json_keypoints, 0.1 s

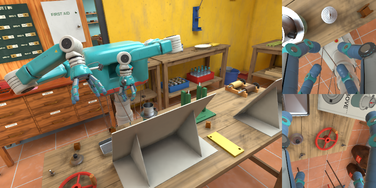R 474 -281 1094, 47 0 -88, 69 -62 37, 126, tips 0 -73 123, 72 0 123, 0 72 123, -72 0 123. L 358 -70 967, 14 -9 -99, 23 -96 12, 39, tips 0 26 123, 26 0 123, 0 -27 123, -27 0 123. Base. Camera 1095 -339 1358, -82 38 -43, 47 88 -11
{"right": {"points": [417.6, -281.5, 1199.7, 423.2, -235.7, 1067.0, 524.6, -326.2, 1120.5], "thumb": [0.0, -72.6, 123.2], "index": [72.4, 0.0, 123.3], "middle": [0.0, 72.4, 123.3], "ring": [-72.4, 0.0, 123.3]}, "left": {"points": [340.5, -59.5, 1085.4, 364.6, -98.4, 970.6, 350.7, -41.0, 963.6], "thumb": [0.0, 26.3, 122.9], "index": [26.1, 0.0, 122.9], "middle": [0.0, -26.6, 122.7], "ring": [-26.6, 0.0, 122.7]}, "base": [0.0, 0.0, 0.000]}

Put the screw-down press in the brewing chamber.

{"right": {"points": [417.9, -280.9, 1199.7, 423.4, -235.2, 1067.0, 525.0, -325.6, 1120.5], "index": [72.3, 0.0, 123.3]}, "left": {"points": [368.4, -84.2, 1048.4, 383.5, -112.5, 930.4, 370.9, -67.0, 927.4], "thumb": [0.0, 21.7, 121.4], "index": [20.3, 0.0, 121.0], "middle": [0.0, -20.4, 120.8], "ring": [-21.4, 0.0, 121.1]}}
